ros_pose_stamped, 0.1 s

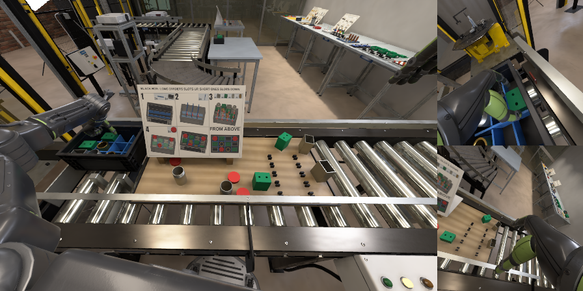R 404 -293 436, 0 0 -100, 100 0 0, 96, tips 15 -12 123, 21 106 124, 4 106 125, -13 107 122, -28 104 102. L 530 648 81, 20 3 -98, 14 -99 0, 43, tips 15 -7 125, 15 -86 126, 6 -44 74, -10 -40 66, -22 -39 59. Base. Head 10 47. Camera 102 15 558, 67 12 -73, 17 -98 0
right_pose: {position: {x: 0.4040, y: -0.2927, z: 0.4358}, orientation: {x: -0.707, y: -0.707, z: 0.001, w: 0.001}}
right_gripper: {position: 0.0960}
right_thumb: {thumb_x: 0.0150, thumb_y: -0.0120, thumb_z: 0.1231}
right_index: {index_x: 0.0211, index_y: 0.1056, index_z: 0.1242}
right_middle: {middle_x: 0.0040, middle_y: 0.1063, middle_z: 0.1253}
right_ring: {ring_x: -0.0125, ring_y: 0.1067, ring_z: 0.1216}
right_little: {little_x: -0.0281, little_y: 0.1044, little_z: 0.1022}
left_pose: {position: {x: 0.5296, y: 0.6482, z: 0.0810}, orientation: {x: -0.992, y: -0.068, z: -0.102, w: 0.007}}
left_gripper: {position: 0.0426}
left_thumb: {thumb_x: 0.0153, thumb_y: -0.0074, thumb_z: 0.1245}
left_index: {index_x: 0.0154, index_y: -0.0862, index_z: 0.1256}
left_middle: {middle_x: 0.0062, middle_y: -0.0438, middle_z: 0.0742}
left_ring: {ring_x: -0.0097, ring_y: -0.0403, ring_z: 0.0661}
left_little: {little_x: -0.0217, little_y: -0.0394, little_z: 0.0595}
base: {forward: 0.0000, left: 0.0000, turn_left: 0.000}
head: {pan: 0.175, tilt: 0.819}

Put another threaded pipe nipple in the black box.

right_pose: {position: {x: 0.4038, y: -0.2930, z: 0.4359}, orientation: {x: -0.707, y: -0.707, z: 0.000, w: 0.000}}
right_thumb: {thumb_x: 0.0149, thumb_y: -0.0120, thumb_z: 0.1231}
left_pose: {position: {x: 0.5245, y: 0.6395, z: 0.1157}, orientation: {x: -0.994, y: -0.050, z: -0.096, w: 0.004}}
left_gripper: {position: 0.0379}
left_thumb: {thumb_x: 0.0153, thumb_y: -0.0119, thumb_z: 0.1245}
left_index: {index_x: 0.0154, index_y: -0.0811, index_z: 0.1256}
left_middle: {middle_x: 0.0063, middle_y: -0.0439, middle_z: 0.0740}
left_ring: {ring_x: -0.0097, ring_y: -0.0404, ring_z: 0.0654}
left_little: {little_x: -0.0214, little_y: -0.0395, little_z: 0.0590}
